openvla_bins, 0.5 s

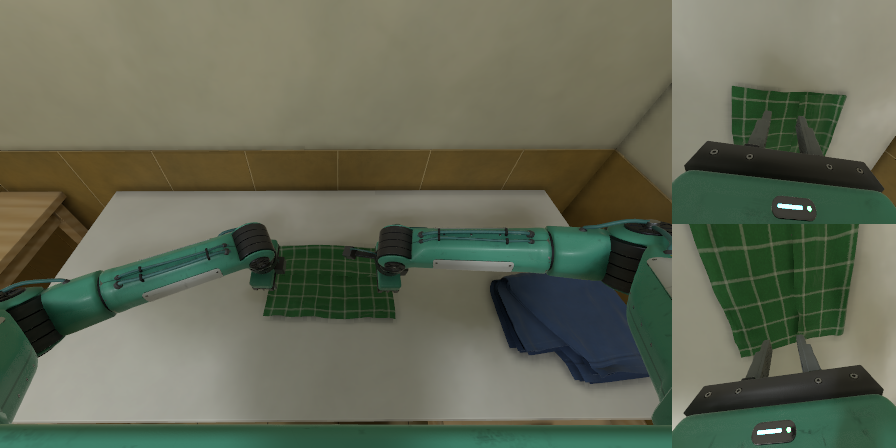R 118 144 767, 0 47 88, 0 -88 47, 37. L -164 139 770, 0 46 89, 4 -88 46, 37. Base. Head 0 49. Camera 1545, 0 -66 -75

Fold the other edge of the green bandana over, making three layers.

143 169 100 88 129 130 85 122 167 101 86 125 126 86 128 128 128 128 128
